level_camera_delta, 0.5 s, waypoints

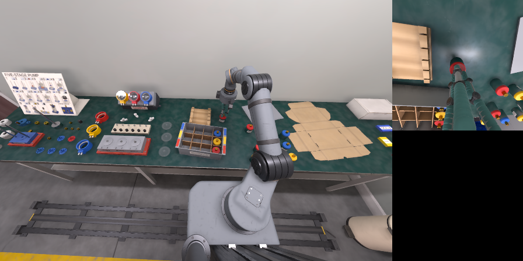R 195 693 637, 0 100 -1, 72 1 70, 15. Base. Head 0 54. Camera 764, 0 81 58, 100 0 0

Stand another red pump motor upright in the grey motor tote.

R495424490500500499485 B500500500 E499500
